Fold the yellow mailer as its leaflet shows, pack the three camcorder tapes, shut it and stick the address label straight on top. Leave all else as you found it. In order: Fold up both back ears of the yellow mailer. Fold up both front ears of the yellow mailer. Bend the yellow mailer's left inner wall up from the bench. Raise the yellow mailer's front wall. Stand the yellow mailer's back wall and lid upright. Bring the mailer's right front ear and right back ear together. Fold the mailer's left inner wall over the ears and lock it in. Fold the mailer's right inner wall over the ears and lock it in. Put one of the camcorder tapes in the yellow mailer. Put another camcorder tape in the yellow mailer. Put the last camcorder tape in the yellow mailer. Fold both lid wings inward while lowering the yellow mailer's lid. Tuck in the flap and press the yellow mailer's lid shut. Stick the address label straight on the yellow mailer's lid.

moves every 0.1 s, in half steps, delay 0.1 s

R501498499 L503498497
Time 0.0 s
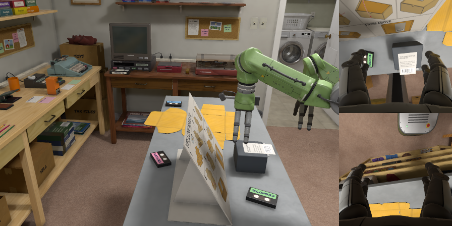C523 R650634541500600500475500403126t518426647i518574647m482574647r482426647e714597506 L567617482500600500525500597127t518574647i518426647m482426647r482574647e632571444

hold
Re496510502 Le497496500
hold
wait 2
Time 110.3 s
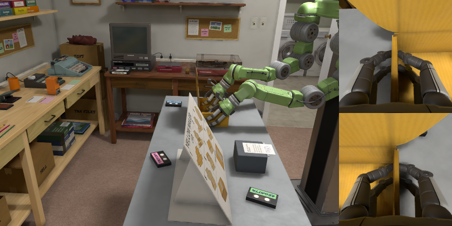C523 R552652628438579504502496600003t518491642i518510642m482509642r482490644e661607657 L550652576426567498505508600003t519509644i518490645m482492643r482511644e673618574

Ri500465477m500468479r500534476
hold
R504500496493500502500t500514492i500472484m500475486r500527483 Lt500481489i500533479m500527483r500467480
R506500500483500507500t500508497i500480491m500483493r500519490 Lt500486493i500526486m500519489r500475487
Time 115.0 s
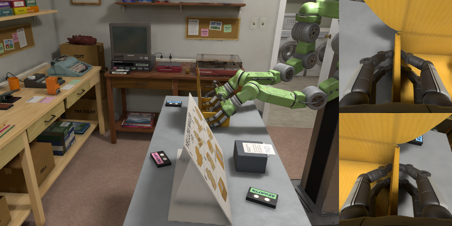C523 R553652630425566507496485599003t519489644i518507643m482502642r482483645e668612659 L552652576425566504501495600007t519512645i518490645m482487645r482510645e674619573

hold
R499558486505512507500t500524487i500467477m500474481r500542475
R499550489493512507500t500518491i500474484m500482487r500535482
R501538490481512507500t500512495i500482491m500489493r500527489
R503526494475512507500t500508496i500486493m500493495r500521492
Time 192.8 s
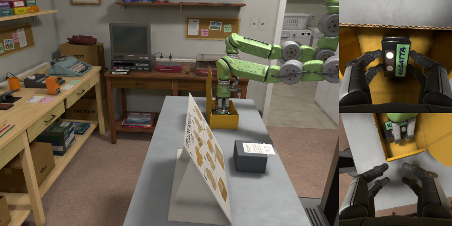C523 R584625633490594467404500528029t518477647i518523646m482523646r482477646e665575637 L570649597500600499497499400066t519542646i518460646m482459646r482541647e639584560

hold
hold
hold
R486476501500494503500 L501486499
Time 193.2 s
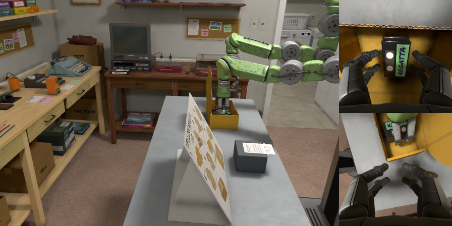C523 R584625633490594467404500528029t518477647i518523646m482523646r482477646e665575637 L570649597500600499497499400073t519545646i518456646m482456646r482544647e639584560

R466452505500488506500e457478509 L501470499
R448430507500482508500e439470515 L503456497
R435420506499476510500e429456517 L503446497501498499500t500497500i500503500m500503500r500497500e497486500
R424420507499474513500e419450519 L499430483506480500500t500491500i500509500m500509500r500492500
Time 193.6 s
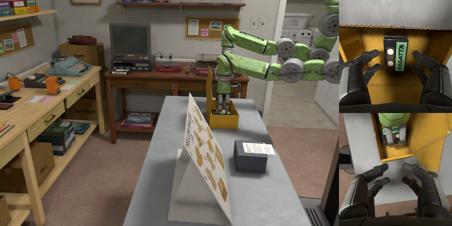C523 R573612634490593465401495515029t518477647i518523646m482523646r482477646e654568640 L570640597500600500498500400072t519544646i518456646m482456646r482544647e639582560

R420434509499478513500e417450517 L497422468513460504500t500488500i500512500m500512500r500488500e497484489
R424462504499486510500e426458514 L498436458527454518500t500488500i500512500m500512500r500488500
R439494499500494506500e462484506 L502458453537456536500t500488500i500512500m500512500r500488500e576556433
R466502496 L501466450541458544500t500492500i500507500m500508500e594566431
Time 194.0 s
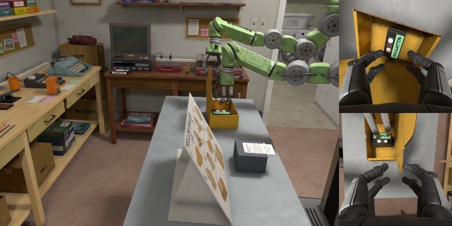C523 R556605636489592463401490503029t518477647i518523646m482523646r482477646e639560643 L568628590484597516526519405045t519530647i518469646m482469646r482531647e648587550

R491500498 L500462449545458546500t500494499i500510498m500510498r500490498
L498458436558448544500t500499500i500501500m500501500r500498500
L491444423570440539500t500499500i500502500m500501500r500498500
L488440414567440515500t500489497i500513496m500513496r500486496
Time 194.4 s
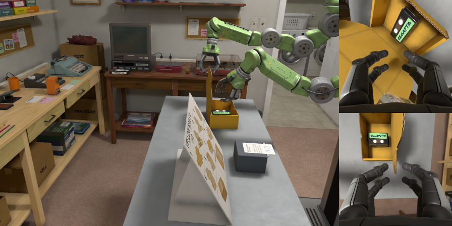C523 R555605636488592463401489504029t518477647i518523646m482523646r482477646e637559643 L566617577446575538544564437034t519525646i518475646m482475646r482525646e669600536

L485438414562446488500t500499501i500501501m500501501r500499501
L479450433545456468500t500496499i500505499m500505499r500494499
L476466452530464457500t500504501i500495502m500495502r500506502
L475470462521470452500t500502501i500497501m500497501
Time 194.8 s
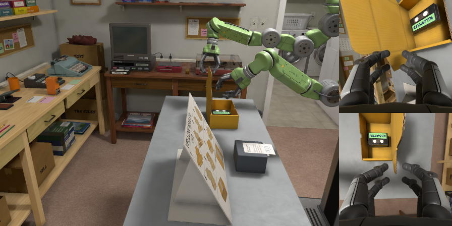C523 R555605636488592464401489504029t518477647i518523646m482523646r482477646e637560643 L561606562447573544575564484026t519521646i518480646m482479645r482520646e666595531

L477474463517474451500r500504501
L473484476507482450500
L471498490497490449500
L469502499492494449500
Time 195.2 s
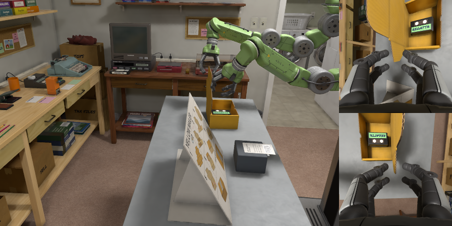C523 R555605636488592464401488504029t518477647i518523646m482523646r482477646e637560643 L556604558469585542593537495030t519523647i518478646m482477646r482523646e648579530

L469506502492496449500
L479500503494498465500
L493496499498498485500
L504496498
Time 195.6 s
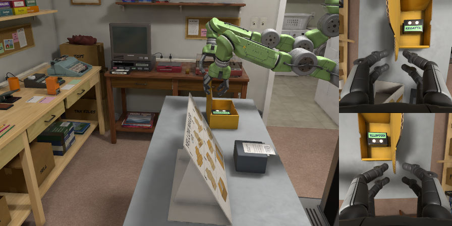C523 R554605636488592464401489504029t518477647i518523646m482523646r482477646e638560643 L552605558492592538599510497030t519523647i518478646m482477646r482523646e633564532

hold
hold
hold
hold
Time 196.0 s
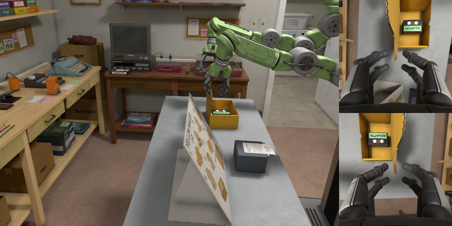C523 R555605636488592464401488504029t518477647i518523646m482523646r482477646e638560643 L552605558491592538599511497030t519523647i518478646m482477646r482523646e634564532

L500500503
hold
hold
hold
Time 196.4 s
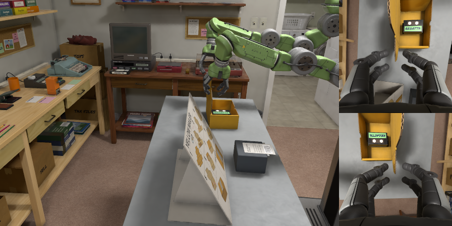C523 R555605636488592464401489504029t518477647i518523646m482523646r482477646e637560643 L552605558491592538599511497030t519523647i518478646m482477646r482523646e634564532

R504514493498498496500t500503500i500497500m500497500r500503500 L505516507500500497500t500497499i500502500m500503500r500497500
R501532487498496493500t500505498i500493498m500493498r500506498 L506534514498498493500t500495499i500506499m500506499r500494499
R498542485498498493500t500502500i500499500m500498500r500501500 L502542518498498493500t500497500i500502500m500501500r500498500
R496540483500500494500t500505500i500496500m500496500r500504500 L498540517500500494500t500496500i500504500m500504500r500496500
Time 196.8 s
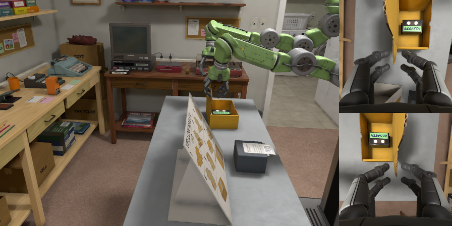C523 R554611634492592462400493502022t518481646i518519645m482518645r482481645e635560642 L552611561494593537600507497023t519519646i518481646m482481646r482519646e633566533

R499532486501500496500t500503501i500498501r500502501e490500496 L499532513501500496500t500496501i500504501m500503501r500496501e486516506
R502522489500500497500t500504501i500497501m500496501r500503501 L503522508500500497500t500495500
Rt500505500i500496500m500496500r500504500 L504510504t500495500i500505500m500504500r500495500
R505498497500500500500t500505500i500495500m500496500r500505500 L504498501500500500500t500494500i500506500m500505500r500494500
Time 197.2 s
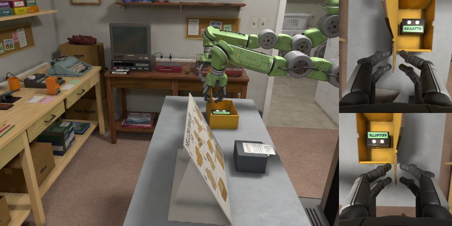C523 R554616632495592462400496502015t518485647i518516647m482516647r482483647e634560641 L552617563497593537600505497014t519514647i518485647m482484647r482515647e631568534

Rt500506500i500495500m500495500r500505500 Lt500495500i500506500m500505500r500494500
Rt500505500i500495500m500495500r500505500 L503498500t500495500i500505500m500505500r500494500
R503500500t500505500i500495500m500495500r500505500 Lt500495500i500506500m500505500r500494500
Rt500505500i500495500m500495500r500505500 Lt500495500i500506500m500505500r500494500
